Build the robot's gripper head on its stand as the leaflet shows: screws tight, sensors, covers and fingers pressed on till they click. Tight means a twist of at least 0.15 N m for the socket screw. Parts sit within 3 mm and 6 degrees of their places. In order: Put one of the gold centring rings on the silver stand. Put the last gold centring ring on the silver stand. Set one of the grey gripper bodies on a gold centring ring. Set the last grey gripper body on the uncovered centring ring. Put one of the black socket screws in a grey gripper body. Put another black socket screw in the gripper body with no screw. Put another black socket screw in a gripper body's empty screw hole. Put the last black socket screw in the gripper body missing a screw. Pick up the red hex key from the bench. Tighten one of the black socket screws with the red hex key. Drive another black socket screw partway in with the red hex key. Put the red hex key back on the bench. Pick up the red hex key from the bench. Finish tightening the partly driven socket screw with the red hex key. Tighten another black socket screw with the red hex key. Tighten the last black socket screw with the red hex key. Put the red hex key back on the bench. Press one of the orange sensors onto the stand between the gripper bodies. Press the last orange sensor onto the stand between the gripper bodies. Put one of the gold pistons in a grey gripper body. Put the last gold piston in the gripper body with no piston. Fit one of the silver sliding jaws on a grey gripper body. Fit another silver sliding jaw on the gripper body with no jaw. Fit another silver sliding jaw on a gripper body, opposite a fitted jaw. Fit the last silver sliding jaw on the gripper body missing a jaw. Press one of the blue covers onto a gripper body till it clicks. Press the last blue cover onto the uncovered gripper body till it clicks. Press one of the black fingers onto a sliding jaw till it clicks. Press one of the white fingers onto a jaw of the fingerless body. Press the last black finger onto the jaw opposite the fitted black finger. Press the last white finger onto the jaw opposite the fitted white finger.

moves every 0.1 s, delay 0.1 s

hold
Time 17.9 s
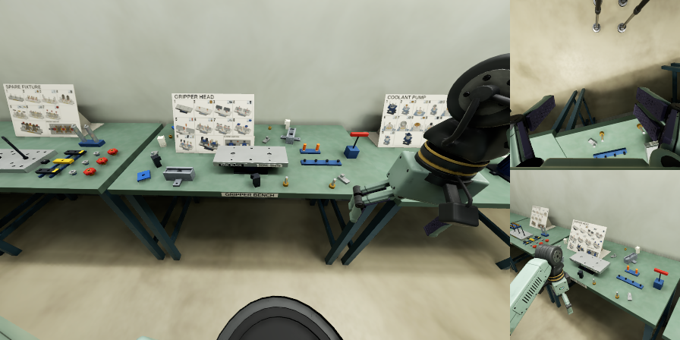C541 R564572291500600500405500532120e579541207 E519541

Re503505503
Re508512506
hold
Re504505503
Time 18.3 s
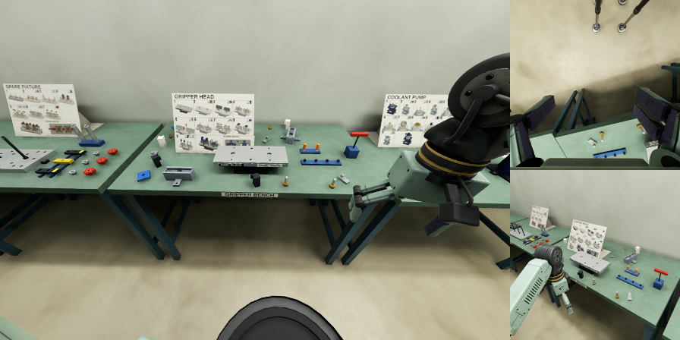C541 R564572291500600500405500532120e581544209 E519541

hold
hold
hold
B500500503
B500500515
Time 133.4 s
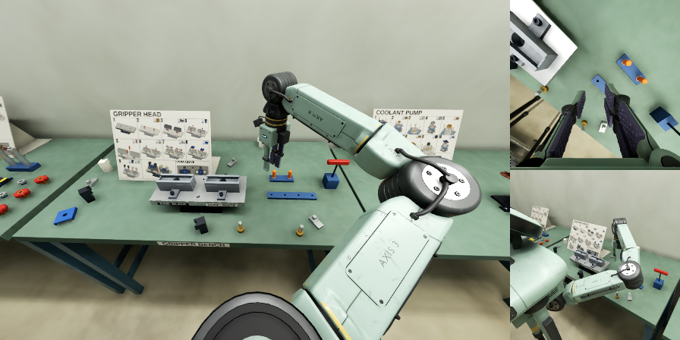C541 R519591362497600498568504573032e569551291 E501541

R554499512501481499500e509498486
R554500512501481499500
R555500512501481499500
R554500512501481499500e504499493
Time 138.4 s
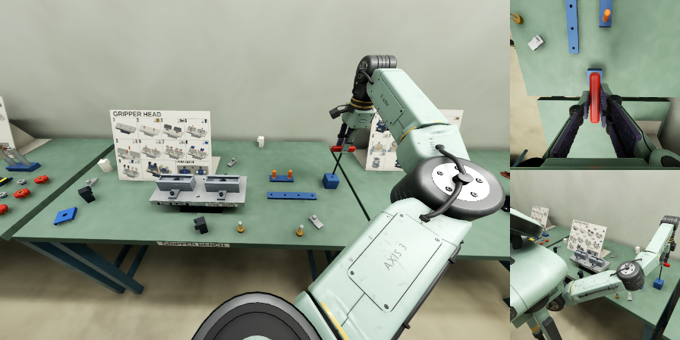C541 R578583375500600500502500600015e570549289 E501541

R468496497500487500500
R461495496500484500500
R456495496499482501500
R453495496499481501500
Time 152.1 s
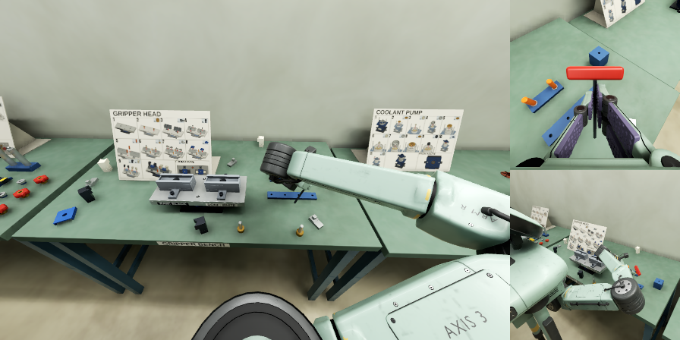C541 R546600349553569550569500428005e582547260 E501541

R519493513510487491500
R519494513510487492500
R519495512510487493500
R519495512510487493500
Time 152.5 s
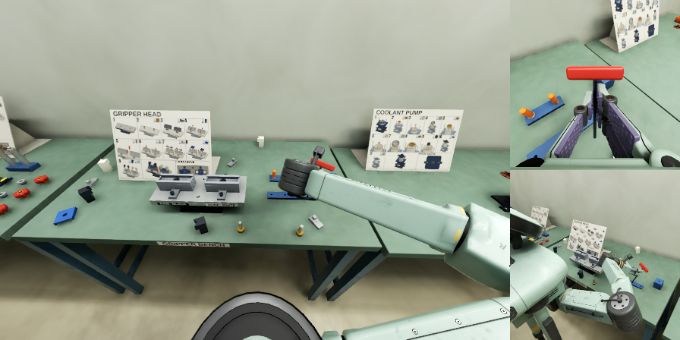C541 R553597354550556567580500440005e584550250 E501541

R519495513511487494500
R519495513512486494500
R519496512512486495500
R519496512512487496500
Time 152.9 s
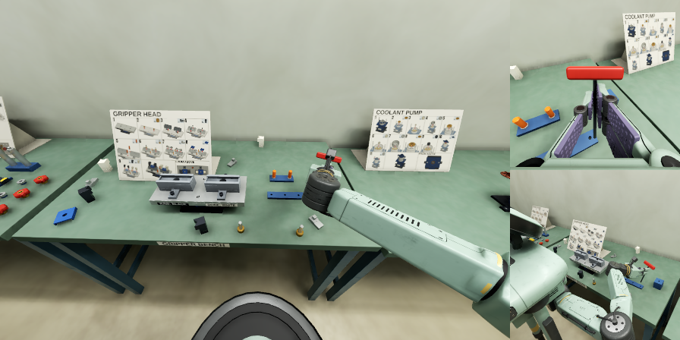C541 R561595360540539583590500457005e587558236 E501541

R520497513512487496500e502540471
R519499513512486496500e500554475
R519499512512486497500e495570478
R519499512512487498500e492568484
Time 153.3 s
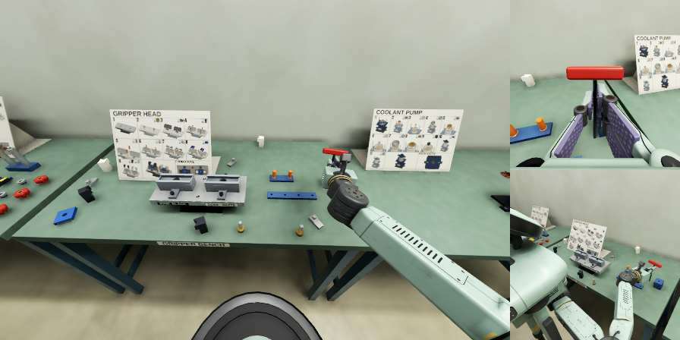C541 R570594366524522595597499476005e587575224 E501541

R519500512513487499500e491552490
R519502512513487499500e492538495
R515502509510490500500e494526500
R510501506507493500500
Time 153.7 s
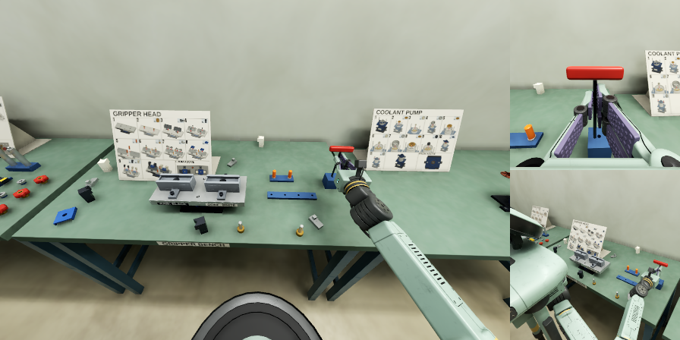C541 R578594371504503600600500496005e583600220 E501541

R505501503
hold
hold
hold
R501504500
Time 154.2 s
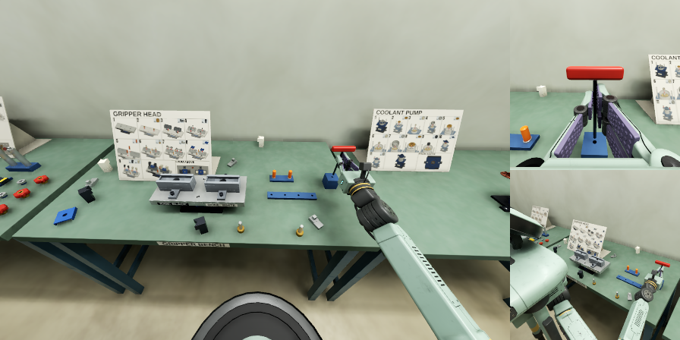C541 R579595372501500600600500499005e583601220 E501541

R501508501
R501510501501500501500
R500508500
R500505500500500500500e497508500
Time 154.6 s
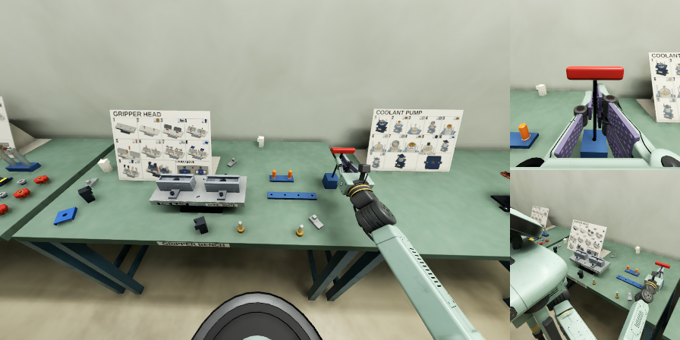C541 R580597372501500600600500499005e582604220 E501541

hold
hold
hold
R500502500
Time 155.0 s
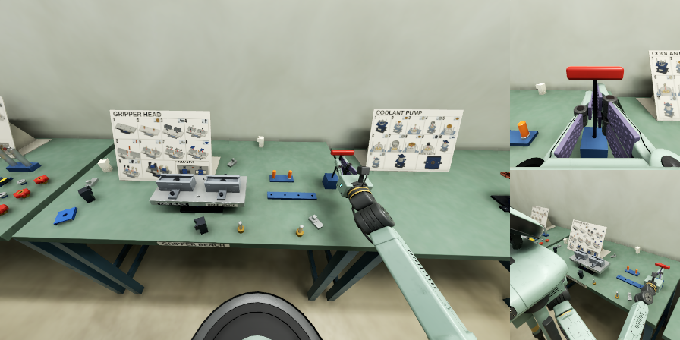C541 R580599372501500600600500499005e582606220 E501541

R500504500
R500505500
R500504500500500500516e498507500
hold
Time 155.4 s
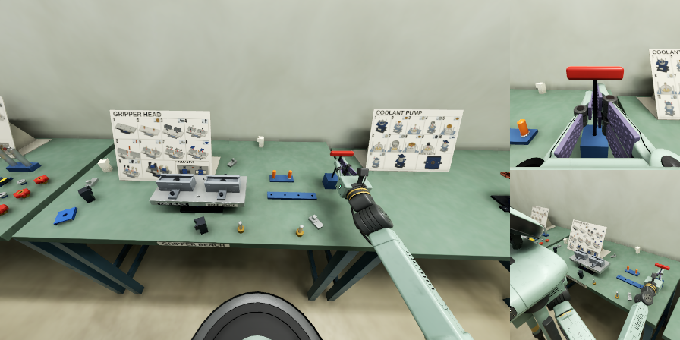C541 R580600372501500600600500499006e581607220 E501541

hold
hold
R500501500
R500506500
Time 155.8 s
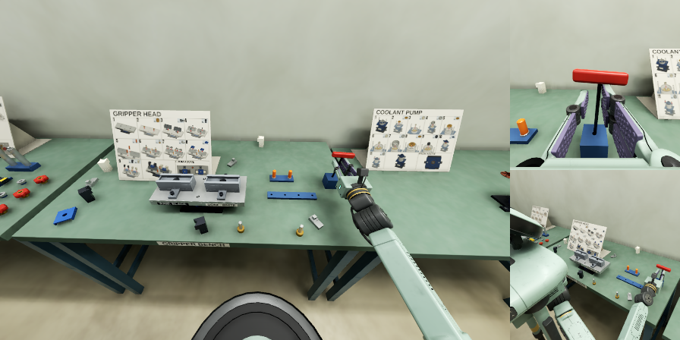C541 R580601372501500600600500499022e581608220 E501541

R500511500
R500513500
R500513500
R500513500e494513500
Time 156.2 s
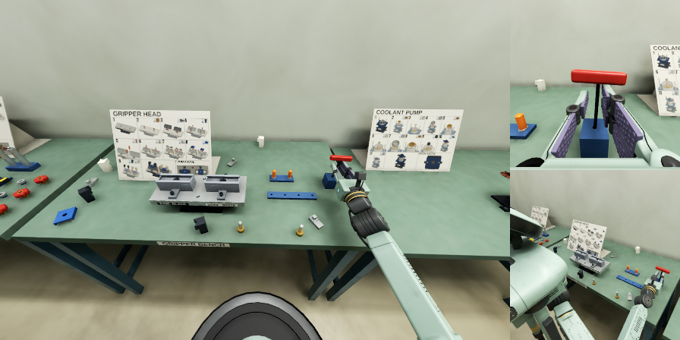C541 R580605372501500600600500499022e580611220 E501541

R500512499e494512499
R500508492e494507492
R500503485e495502485
R500500482e495499482
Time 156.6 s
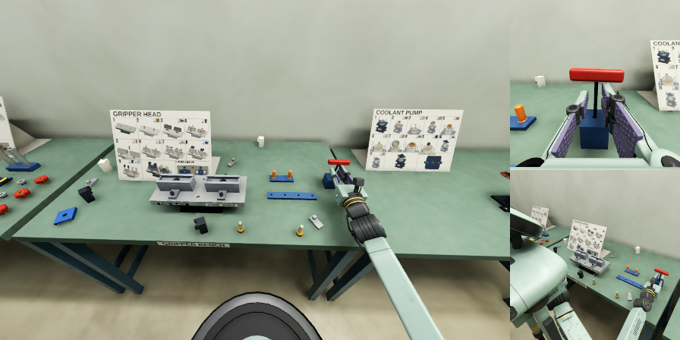C541 R580609370501500600600500499022e577616219 E501541

R500500482e495498482
R500500482e495497482
R500499482e495495482
R500493488e498494488
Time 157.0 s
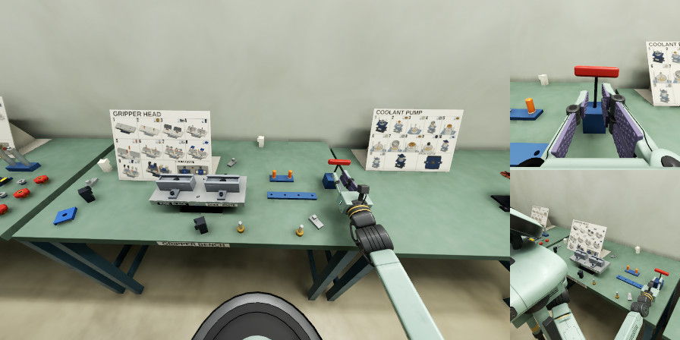C541 R579609362501500600600500499022e575615211 E501541

R500486494e501493495
R500480497e504488497
R500474496
R500471495
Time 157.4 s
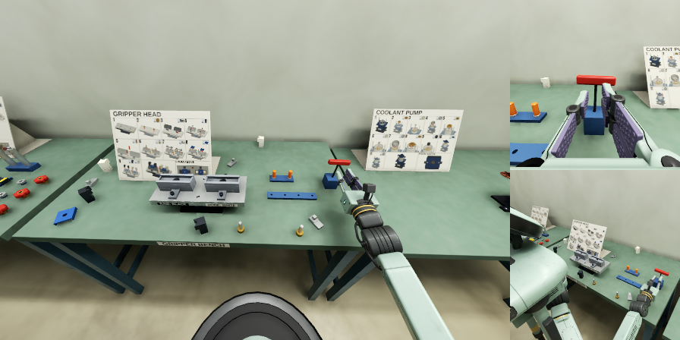C541 R579601358501500600600500499022e575611207 E501541

R500471495
R500478497
R500485498
R500492499
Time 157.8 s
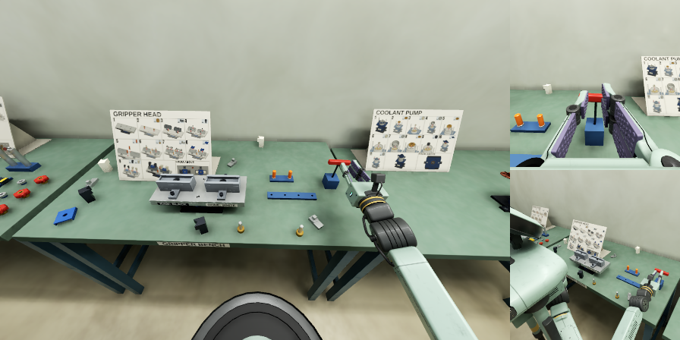C541 R580591357501500600600500499022e577604206 E501541

hold
hold
hold
hold
Re498508501
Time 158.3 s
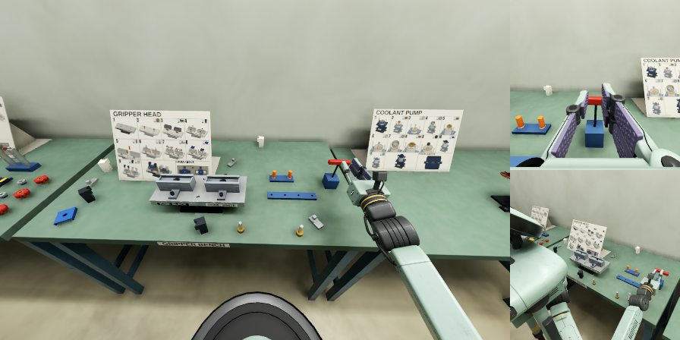C541 R580591357501500600600500499022e577604206 E501541

Re495516503
Re494521504
Re493523506
R500500500500500500510e492525507
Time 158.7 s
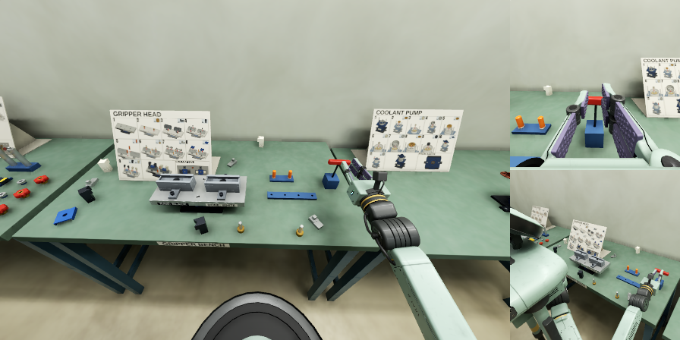C541 R580591357501500600600500499022e576609207 E501541

R500498501498497500500e501500503
R499496502495494500500e514461497
R500495503492492499500e520440496
R501495504491491499500
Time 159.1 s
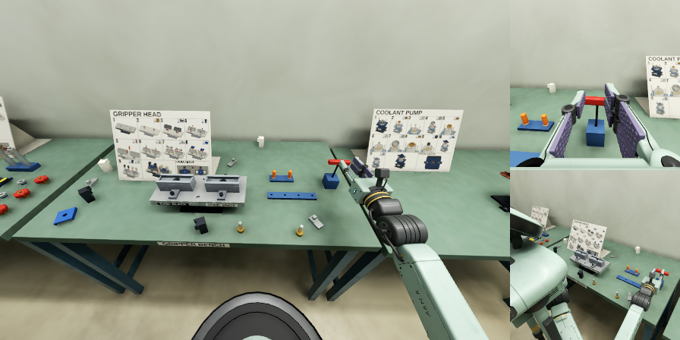C541 R579590357495505600600500505032e577608208 E501541

R501494505490491499500
R499493506489489498500e508491518
R498494506488487498500e509493523
R499495505487486497500
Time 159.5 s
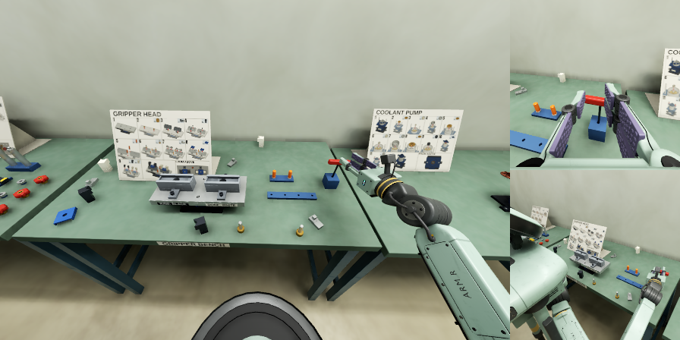C541 R579587360478523595597500522032e583594214 E501541

R499496505487487496500
R499497505488487496500
R500497505488487496500
R500498505489487495500
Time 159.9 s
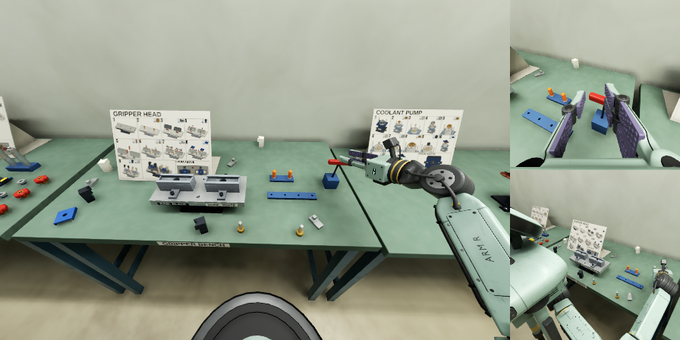C541 R579585362462541583591500542032e587586226 E501541

R500499505489488494500
R500499505489488493500
R500499505489487492500
R500500506489487492500
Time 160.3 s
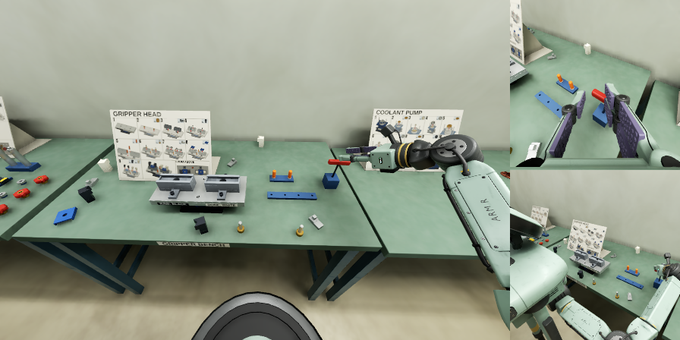C541 R579585364453558566581500558032e589577239 E501541

R500500506490487492500
R500500505491487491500
R500500505491487490500
R500501505491488490500
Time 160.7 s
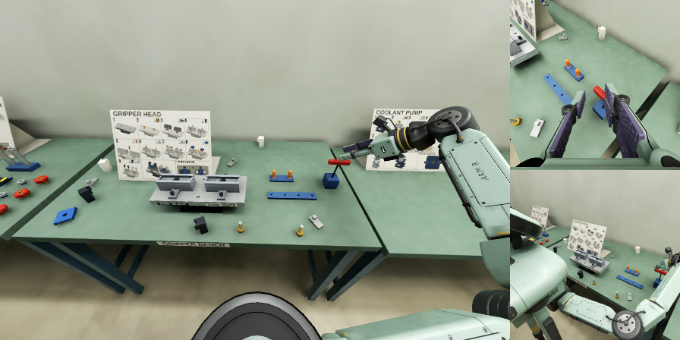C541 R579584366449570550570500571032e588570250 E501541

R500500505491488490500
R501501505492488490500e489476530
R501501505493487489500
R501501505494487488500
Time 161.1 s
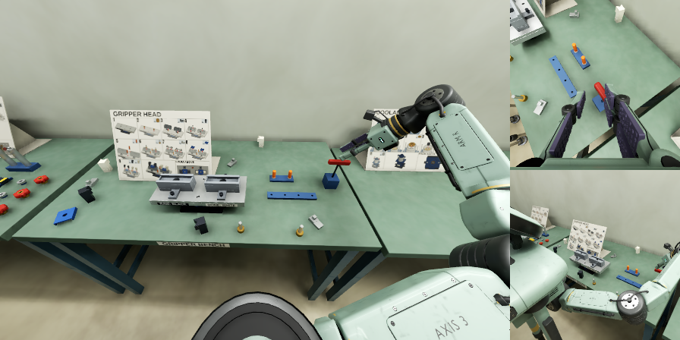C541 R579585368453583531555500583032e584561264 E501541

R501501505494487488500
R501501505494487488500
R501502505495487488500
R501503505496488488500
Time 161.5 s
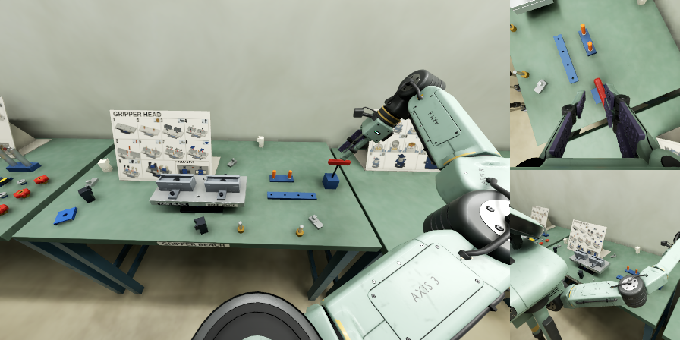C541 R580585370464592515538500593032e579554276 E501541

R501504505496488487500
R501505506496487487500
R501506506497487487500
R501507506498487487500
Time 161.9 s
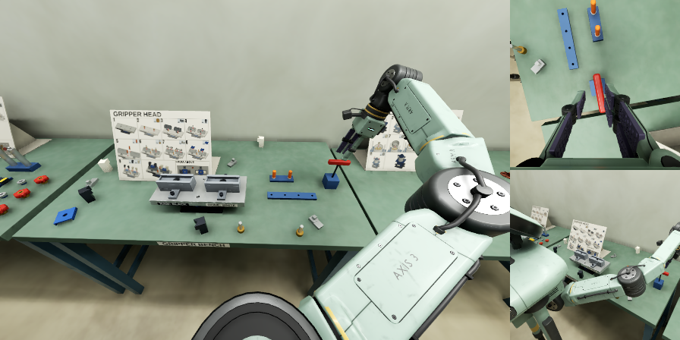C541 R580587372479598504519500598032e573550284 E501541

R502507505499488488500
R501506504499491490500
R501504503500494493500
hold
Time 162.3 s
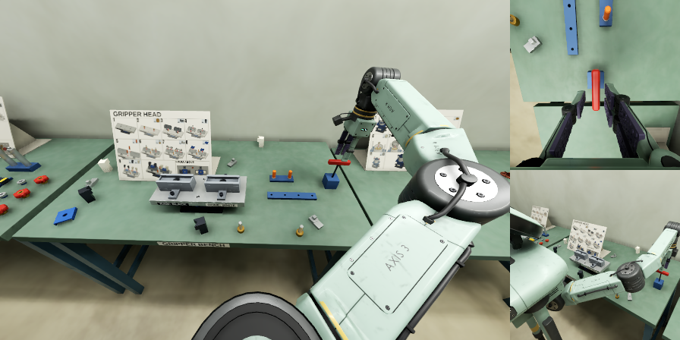C541 R581590374495600500504500600032e571549287 E501541

hold
R499505500
R499510500
R499515500
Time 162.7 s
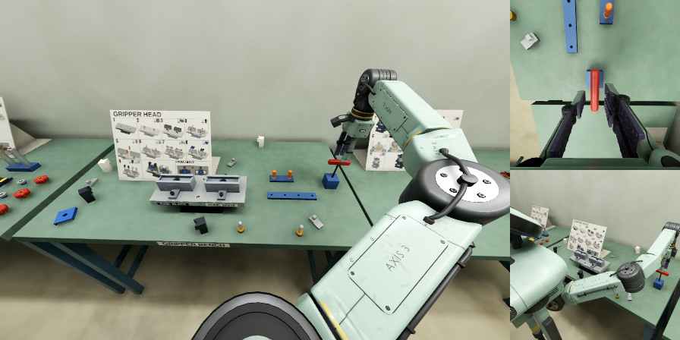C541 R581592375496600500502500600032e571549286 E501541

R500518500
R500516500
R500510500
R500504501
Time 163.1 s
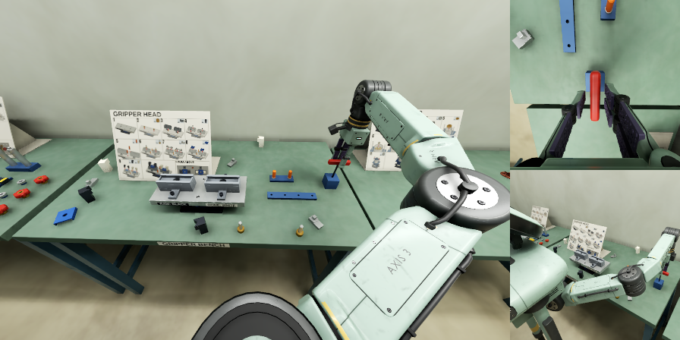C541 R581598375496600500503500600032e573552286 E501541

hold
hold
R500500500500500500468
hold
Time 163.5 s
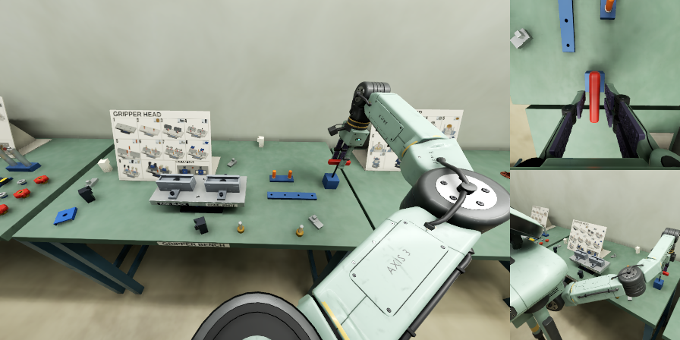C541 R581599375496600500503500600031e573552286 E501541

hold
hold
hold
hold
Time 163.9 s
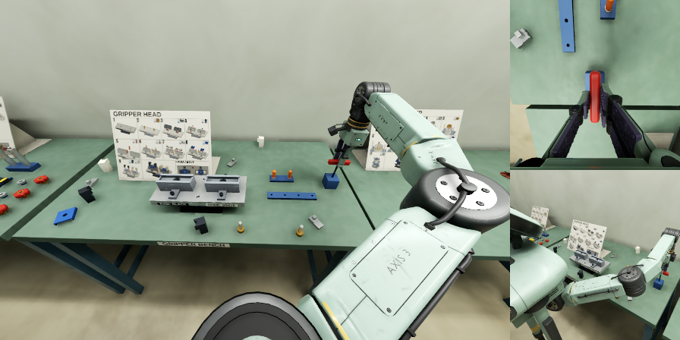C541 R581599375496600500503500600016e573552286 E501541

hold
hold
R499499500
R499494500
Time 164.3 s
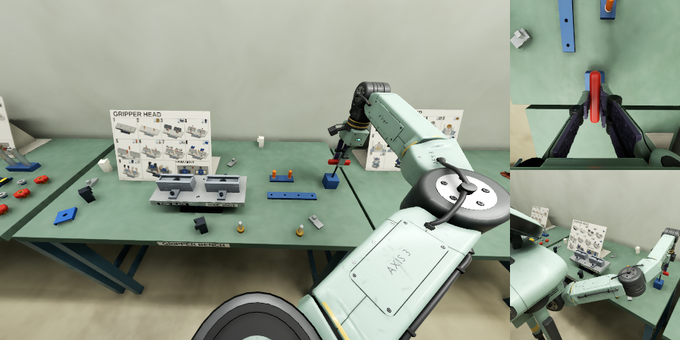C541 R581599375496600501503500600015e573552286 E501541

R499488500500500499500
R499482499
R499478499500500499500
R499476500500500498500
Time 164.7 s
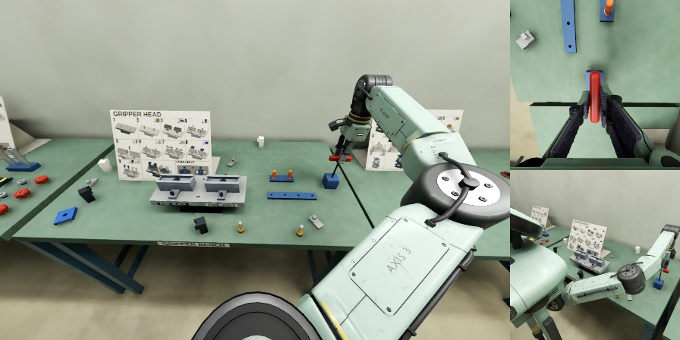C541 R580593375497600501503499600015e572550286 E501541

R499477500
R499482500499500499500
R499487500
R499493500
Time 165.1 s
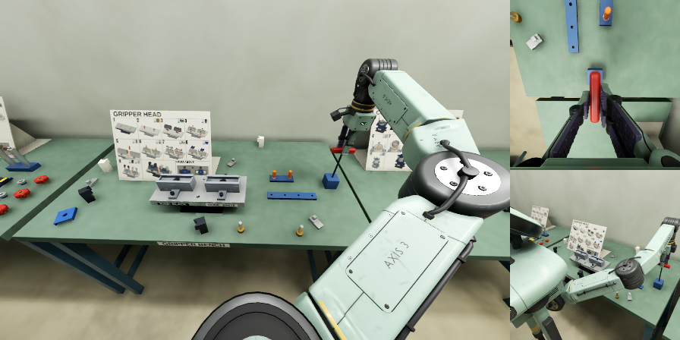C541 R580584375499600500502500600015e569545287 E501541

hold
hold
R495499498500498500500
R488497496500495500500
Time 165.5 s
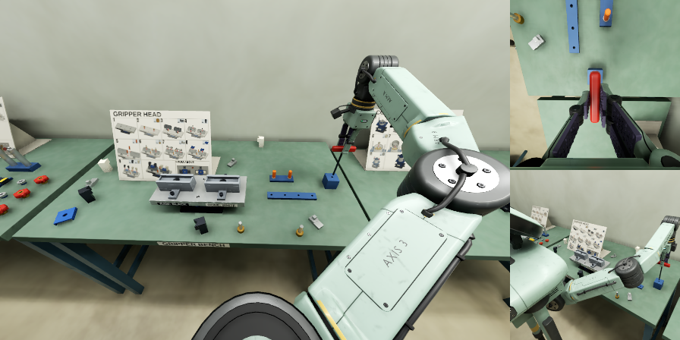C541 R579583374499600500501500600015e569544287 E501541

R477495493500491500500
R467494490500487500500
R460492488500484500500
R455490486500481500500
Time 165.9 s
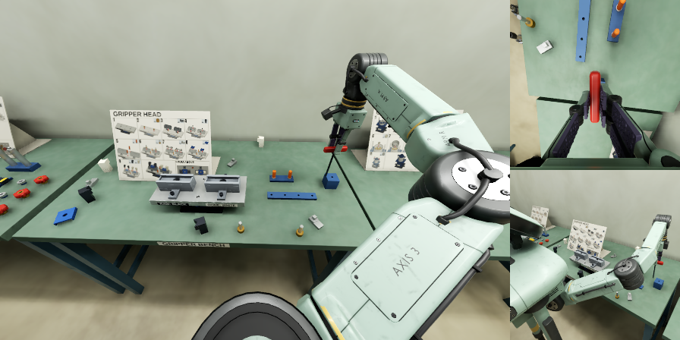C541 R568581371500600501487499599015e570543284 E501541

R454490486500481500500e499490492
R453491486499480501500
R453491485499480501500
R454490486499481501500
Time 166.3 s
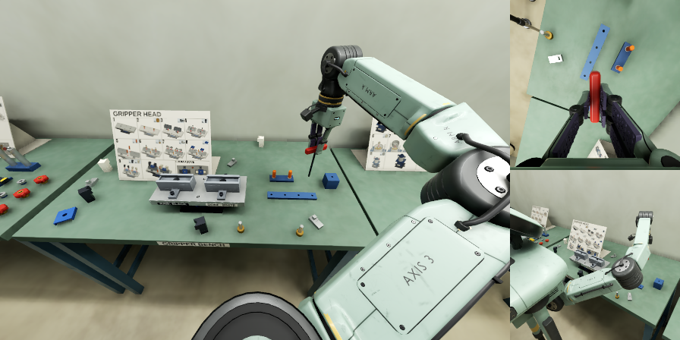C541 R548577365500600501459500591015e570539280 E501541

R453490486499481501500
R453491486500481501500
R453491486500481500500
R452490486500480500500
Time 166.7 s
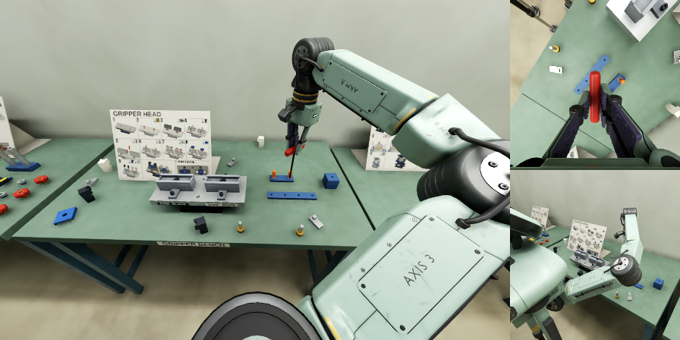C541 R528573359500600501435499576015e569537281 E501541

R453490486499480501500e489493511
R453491486499480501500
R453491486500481500500
R453491486500481500500
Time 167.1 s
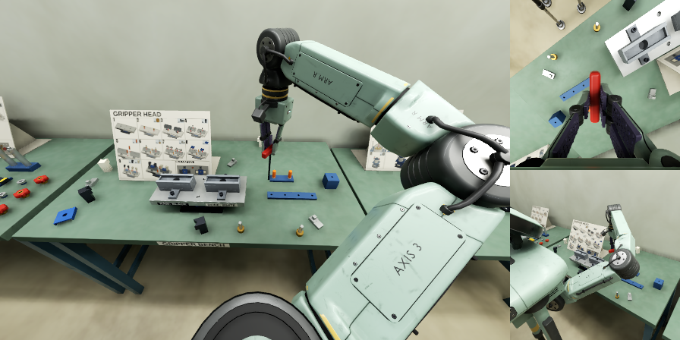C541 R508569353500600500415500553015e564534286 E501541

R454492486500481500500
R454494486500481501500
R453498486499481501500
R455503486499482500500e480497518
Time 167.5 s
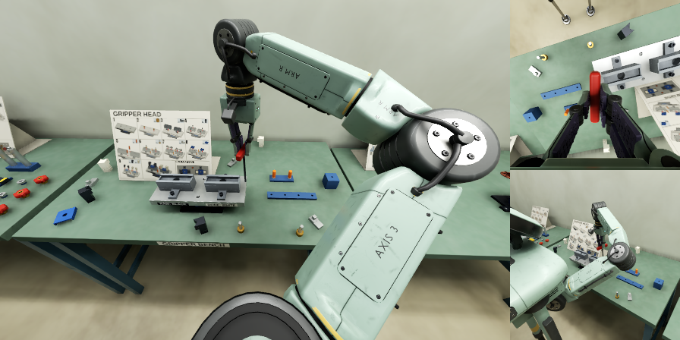C541 R488566347500600501404500528015e557532293 E501541

R460508488500484500500
R467512490500486501500
R479511494500491501500
R489509497500495501500
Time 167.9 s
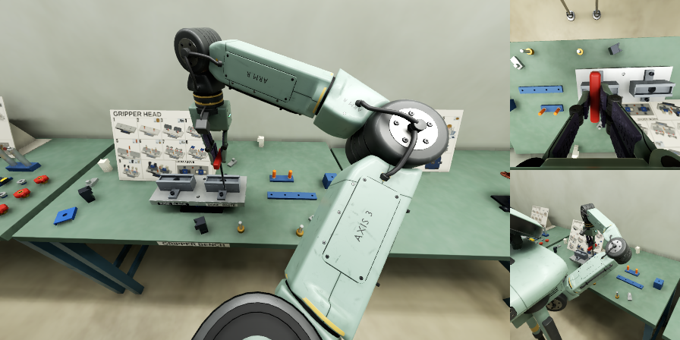C541 R472570342500600500400500505015e549532301 E501541

R495504498
hold
R500500500
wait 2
R499501500
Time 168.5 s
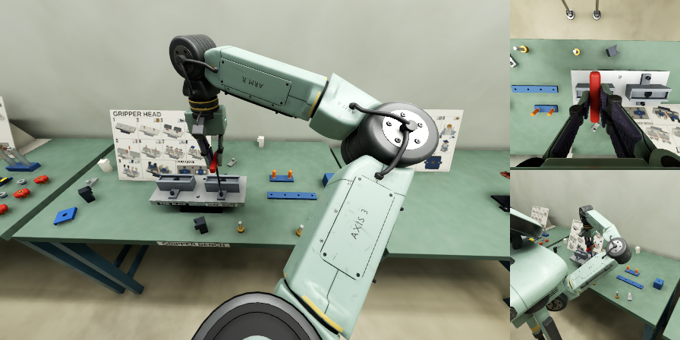C541 R470572342499600500400499502015e548534303 E501541

R499503499
R499504499
R499504500
R499506500
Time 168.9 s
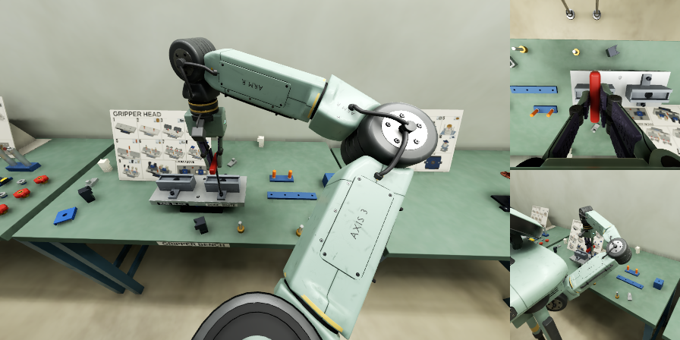C541 R469573341499600500400499502015e548534303 E501541

R500508500
R501506500
hold
hold
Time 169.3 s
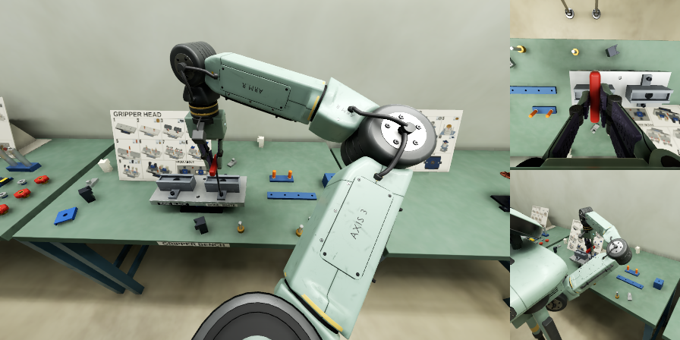C541 R469574342499600501400499502015e549535303 E501541

R500501501500500499500
R500496500
R501496500
R501498500
